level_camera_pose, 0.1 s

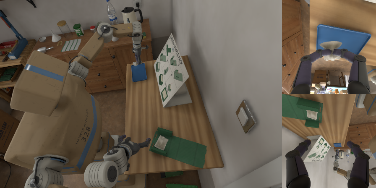R -140 713 286, 14 76 63, -98 0 21, 103, tips 0 -60 146, 0 59 147. L -164 854 973, -13 99 -4, 31 0 -95, 0, tips 0 16 130, 0 -2 131. Base. Camera 922, -13 79 60, 99 16 0
R465678322514576563402500521103t500500500i500500500 L459714493487599496531500405000t500500500i500500500 B500500500

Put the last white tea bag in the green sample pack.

Rt500501500 L462712482485599494535499407000t500493497i500509494
